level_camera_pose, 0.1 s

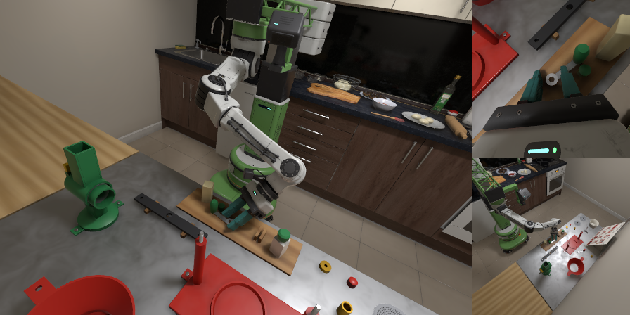R 57 516 441, -68 69 -25, -35 0 94, 38. Base. Camera 547, 8 56 83, 99 -14 0
R514629360432569475465500594038 B500500500

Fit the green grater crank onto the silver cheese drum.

R514629360433570475465499594000
